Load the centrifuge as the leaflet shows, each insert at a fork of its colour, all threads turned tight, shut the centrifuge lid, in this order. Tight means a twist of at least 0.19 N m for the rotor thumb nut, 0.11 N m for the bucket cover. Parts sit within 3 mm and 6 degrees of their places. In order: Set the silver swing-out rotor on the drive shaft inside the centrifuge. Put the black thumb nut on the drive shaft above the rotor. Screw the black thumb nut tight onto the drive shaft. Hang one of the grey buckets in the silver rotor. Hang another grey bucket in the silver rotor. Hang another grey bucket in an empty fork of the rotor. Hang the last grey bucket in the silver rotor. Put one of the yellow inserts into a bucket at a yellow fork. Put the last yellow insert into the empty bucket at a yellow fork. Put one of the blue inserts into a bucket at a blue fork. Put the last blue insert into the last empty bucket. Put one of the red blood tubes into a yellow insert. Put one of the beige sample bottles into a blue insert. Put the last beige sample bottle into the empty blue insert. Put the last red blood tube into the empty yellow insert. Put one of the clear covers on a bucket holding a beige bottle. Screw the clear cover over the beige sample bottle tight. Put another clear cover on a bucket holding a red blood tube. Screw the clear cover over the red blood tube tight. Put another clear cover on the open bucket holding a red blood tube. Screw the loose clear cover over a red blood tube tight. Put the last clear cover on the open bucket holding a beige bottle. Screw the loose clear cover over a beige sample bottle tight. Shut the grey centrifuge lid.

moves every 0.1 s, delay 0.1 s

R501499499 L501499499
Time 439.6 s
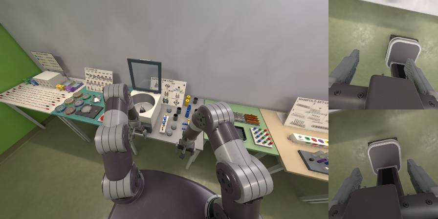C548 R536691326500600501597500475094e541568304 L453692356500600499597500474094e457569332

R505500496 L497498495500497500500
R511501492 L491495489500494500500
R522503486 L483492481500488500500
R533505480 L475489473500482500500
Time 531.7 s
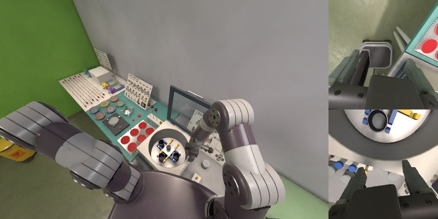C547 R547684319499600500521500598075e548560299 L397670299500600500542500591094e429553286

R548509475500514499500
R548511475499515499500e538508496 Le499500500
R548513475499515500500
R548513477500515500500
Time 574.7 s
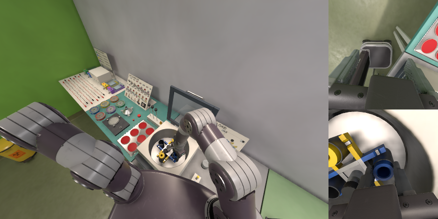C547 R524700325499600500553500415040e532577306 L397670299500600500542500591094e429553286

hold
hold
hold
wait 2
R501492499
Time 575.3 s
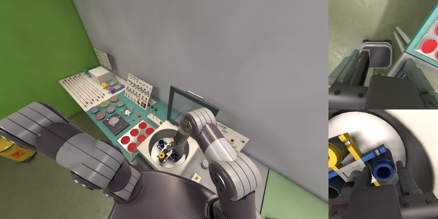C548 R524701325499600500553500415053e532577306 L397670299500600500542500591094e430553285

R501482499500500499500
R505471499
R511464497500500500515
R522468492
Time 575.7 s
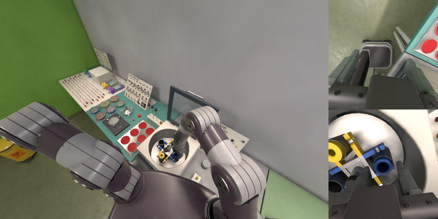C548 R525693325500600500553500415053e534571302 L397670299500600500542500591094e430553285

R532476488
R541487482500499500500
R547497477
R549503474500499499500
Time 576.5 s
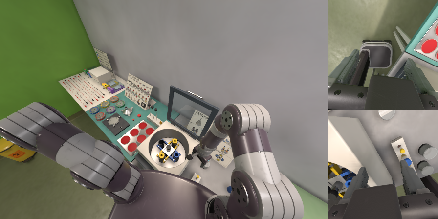C547 R558685310500600500556500417068e558560295 L397670300500600500542500591094e429553286

R548510474e537510480 Le497498501
R548510475500499500500
R547510475500498500500
R547510476
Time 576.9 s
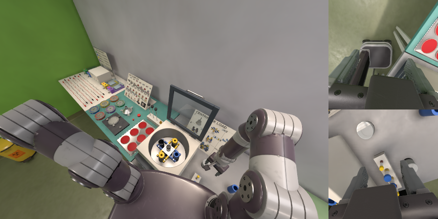C547 R576688300500600500557500418068e575563291 L397669299500600500542500591094e429551286

R549510477500498500500
R549509477
R549509477500499499500
R549509477500498499500
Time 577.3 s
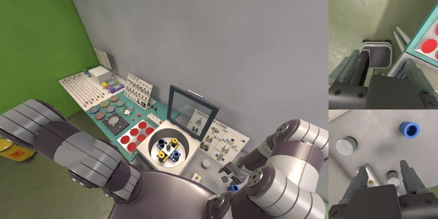C547 R596693289499600500559501420068e595568283 L396669299500600500542500591094e429551286

R549510476
R550510477499499499500
R550510477499498499500
R551510477
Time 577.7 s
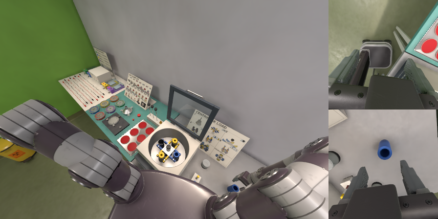C547 R619699277499600500561501421068e613573274 L396669300500600500542500591094e428551286

R550510477500499499500
R548509478500498500500
R545508480
R533506485
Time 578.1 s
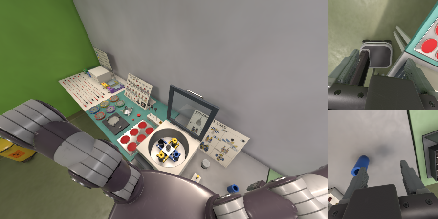C547 R639704267500600499563500423068e625579264 L396669300500600500542500591094e428551286

R520505489
R510502494
R502500498500499499500
hold
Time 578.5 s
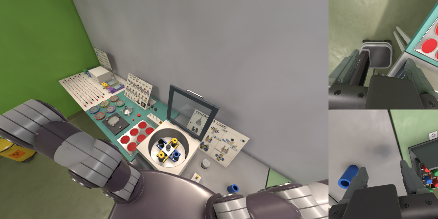C547 R649706263499600500564500423068e628583259 L396669300500600500542500591094e428551286

R500500500
R500500500
hold
B499507502
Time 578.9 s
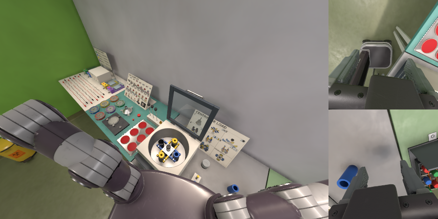C547 R650706262500600500564500424068e628583259 L396669300500600500542500591094e428551286

B496518507
B494531511
B492542515
B490552518
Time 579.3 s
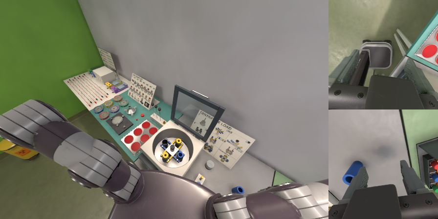C547 R648707263500600500564500424068e628583258 L395668300499600500542500591094e428552287

B489558521
B488560522
B488560522
B489558520
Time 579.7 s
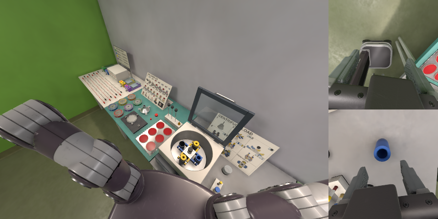C548 R650706262500600500564500424068e632583257 L397669299500600500542500591094e432551286

B490552518
B491543516
B493533512
B496521508
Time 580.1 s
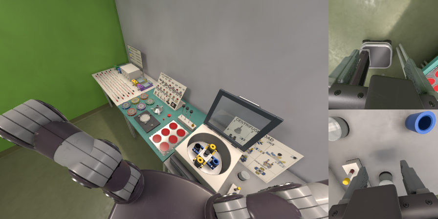C548 R650705262501600500564500424068e632583258 L397669299500600500542500591094e432551286

B499509503
hold
hold
hold
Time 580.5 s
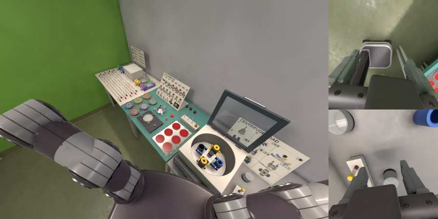C547 R650706262500600500564500424068e628583259 L397669300500600500542500591094e429551286

hold
hold
R506498497500501500500
R516499495500502500500
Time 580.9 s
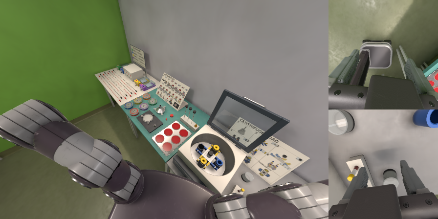C547 R650706262500600500564500423068e629583259 L397669300500600500542500591094e429551286

R528499491500503500500
R539498487500504500500
R545499485500505500500
R547502484500505499500
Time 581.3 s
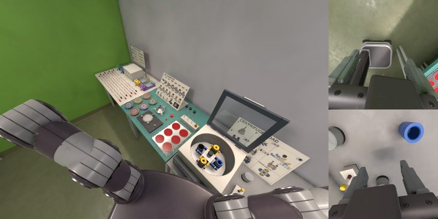C547 R664705258500600500560500420068e630587255 L396669300500600500542500591094e428551286

R541509486500505499500
R534515489500504499500
R521517493
R508516497
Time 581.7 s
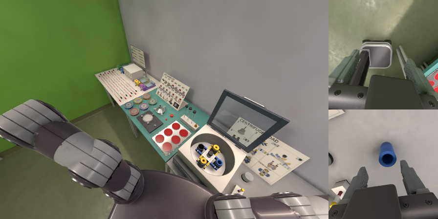C547 R680710252500600501555501416068e634600250 L396669300500600500542500591094e428551286

R501510500
hold
R499499500
hold
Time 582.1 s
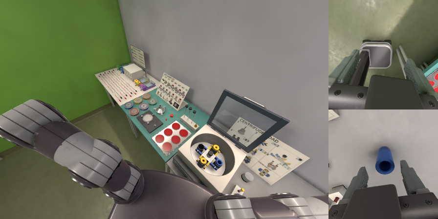C547 R681714252500600500555500417068e635605250 L396669300500600500542500591094e428551286

R500500500
R501504500
R502508499499501500500
R502509498
R501508499500500500500
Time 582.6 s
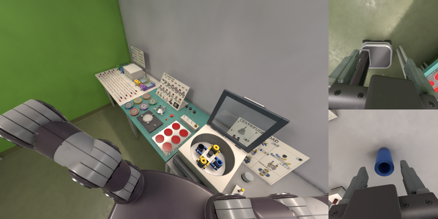C547 R682716252500600500554500416068e635608250 L396669300500600500542500591094e428551286

hold
hold
R499499500500500500468
hold
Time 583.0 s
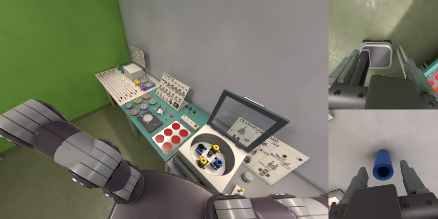C547 R682718251500600500554500416068e635610250 L396669300500600500542500591094e428551286

hold
hold
hold
R500499501500500500496
hold
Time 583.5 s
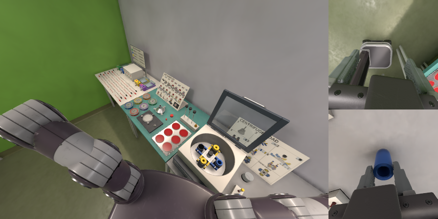C547 R682718251500600500554500416039e635611250 L396669300500600500542500591094e428551286

R499499500
hold
R499498500
R499491500
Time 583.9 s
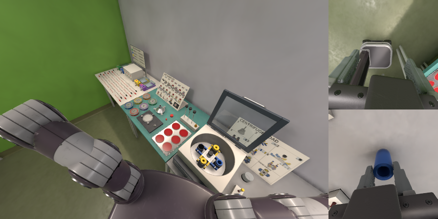C547 R682718251500600500554500416039e635611250 L396669300500600500542500591094e428551286

R497482502
R489473509
R479467516500500500500
R470465523
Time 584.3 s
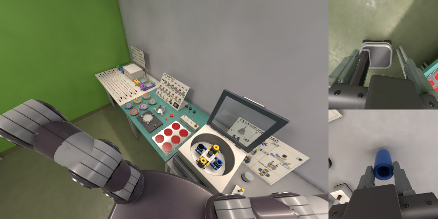C547 R679710254501600500554499416039e634602251 L396668300500600500542500591094e428551286

R463467528
R461468530
R461469529500501501500
R461469529
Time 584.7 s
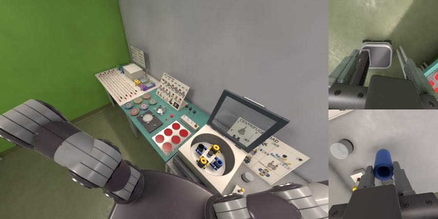C547 R664696266501600500554499416039e628582258 L396669300500600500542500591094e428551286

R461469529
R462468529
R462468529
R462468529
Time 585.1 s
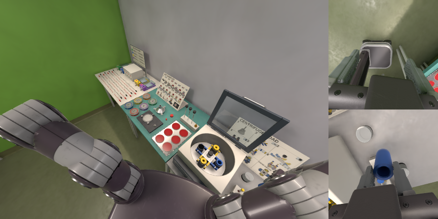C547 R648682279501600500554499416039e617566266 L396669300500600500542500591094e428551286

R462469529
R462471530500501501500
R461474531
R459480533
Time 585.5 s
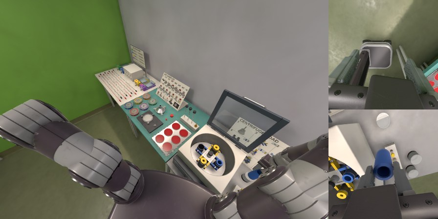C547 R631669292501600499553499415039e602554273 L396669300500600500542500591094e428551286

R457486534
R456491535
R456495536501501501500
R457499536
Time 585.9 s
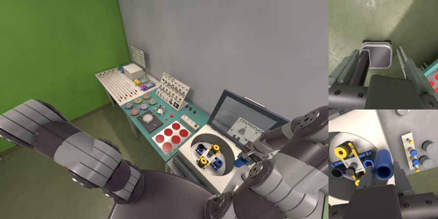C547 R613664307501600499553499415039e589548279 L396669300500600500542500591094e429551286

R457502536
R457504536
R457506535
R457509535500501501500
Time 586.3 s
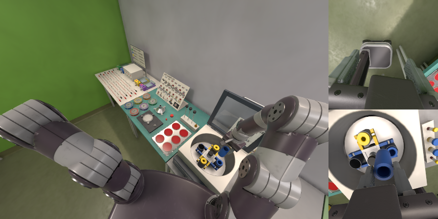C548 R594665322501600500552499415039e578549288 L396669299500600500542500591094e429551286

R457512534
R460516531
R465519527
R477519518
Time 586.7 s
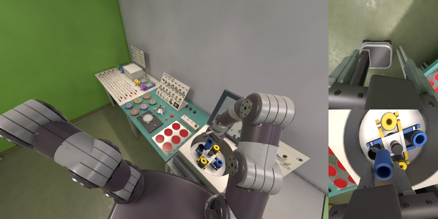C548 R576671336501600499551499414039e569555299 L397669299500600500542500591094e429551285

R488517509
R496510502
hold
R501500499
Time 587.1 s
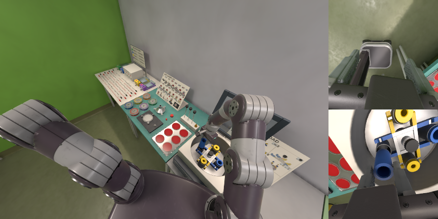C548 R571677340500600500551500414039e565561305 L397669299500600500542500591094e429551285

hold
R501500499
R503503499
R505507499501500501500
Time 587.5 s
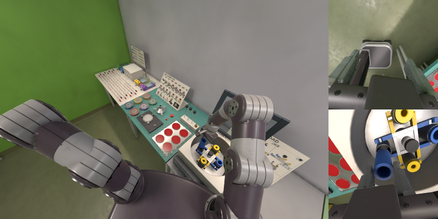C548 R571678340500600500551500414039e566561305 L397669299500600500542500591094e429551285

R504510499
R502512499
R501515499
R501517499
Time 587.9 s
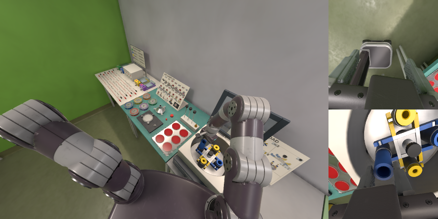C548 R572683341499600500551501414039e567564308 L396669299500600500542500591094e429551286

R501520499
R501522499
R500522499
R500520498
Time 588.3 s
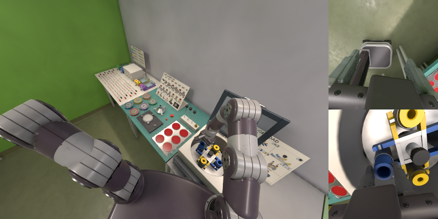C548 R572692341499600500551501414039e568571312 L397669299500600500542500591094e429551285

R501515499
R501510499
hold
hold
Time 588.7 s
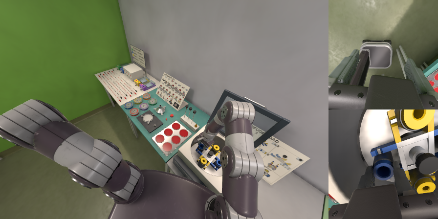C548 R572699341499600500551501414039e569577315 L397669299500600500542500591094e429551285

hold
R500500499
R500500499500500500514
hold
hold
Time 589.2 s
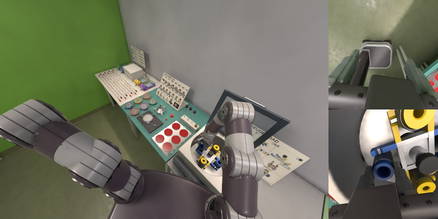C548 R572699341499600500551501414054e568577316 L397669299500600500542500591094e429551286

hold
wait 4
R502499498
hold
hold
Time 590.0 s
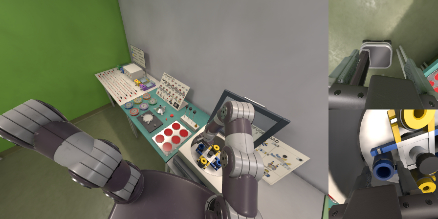C548 R573699341499600500551501414053e569577315 L397669299500600500542500591094e429551285

hold
R501492499
R501483498500500499500
R504475492
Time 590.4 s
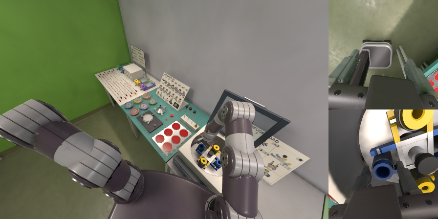C548 R573698340499600500551501414053e569576315 L397669299500600500542500591094e429551285

R507471483500500500487
R513474469499499500500
R518480458499498500500
R522488453
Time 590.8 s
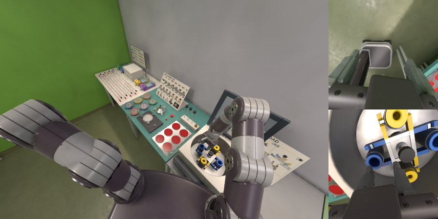C548 R576686333500600500552500415040e570565307 L397669299500600500542500591094e429551285

R524493452500499500500
R525496451500498500500
R525497451499498500500
R524498451499498500500
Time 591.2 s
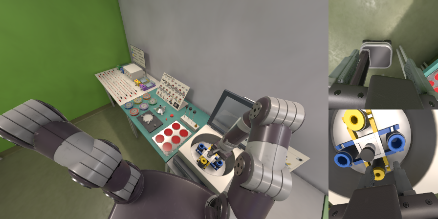C548 R586683313500600501554501416040e579558297 L396669299500600500542500591094e429551286

R523498451
R523498451500499500500
R522498451500498500500
R520501451
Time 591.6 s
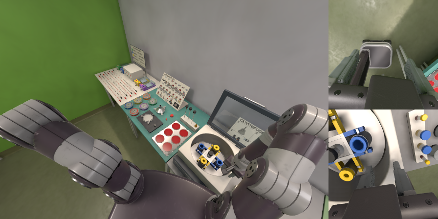C548 R596683292500600501556501417040e592556286 L396669299500600500542500591094e429551286

R517506451499499500500
R509516453499499500500
R502526456
R497533460
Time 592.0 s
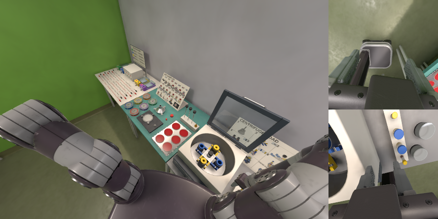C547 R602686271499600501558501418040e605559271 L397669300500600500542500591094e429551286

R494537463
R492539468
R493537475
R495529484
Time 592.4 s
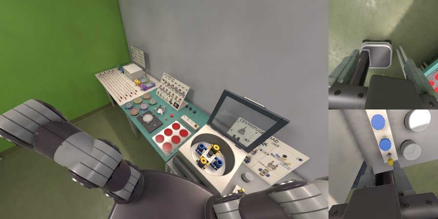C547 R600702254499600501558501418040e620578257 L396669300500600500542500591094e428551286

R497521492
R499511498
Re478496498
Re477492498
